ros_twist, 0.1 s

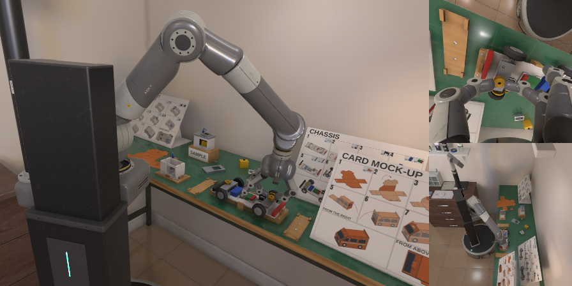R 205 -527 70, 18 5 -98, 14 99 8, 18, tips 0 -23 159, 30 94 176, 0 18 161, -30 95 176. Base. Camera -641 -450 539, 93 15 -33, 19 -98 7

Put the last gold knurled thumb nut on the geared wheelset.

twist: {linear: {x: 0.000, y: 0.000, z: 0.000}, angular: {x: 0.00, y: 0.00, z: 0.00}}
gripper: {position: 0.003}
thumb: {thumb_x: 0.000, thumb_y: 0.000, thumb_z: 0.000}
index: {index_x: 0.000, index_y: 0.000, index_z: 0.000}
middle: {middle_x: 0.000, middle_y: 0.000, middle_z: 0.000}
ring: {ring_x: 0.000, ring_y: 0.000, ring_z: 0.000}
cmd_vel: {linear: {x: 0.000, y: 0.000}, angular: {z: 0.00}}
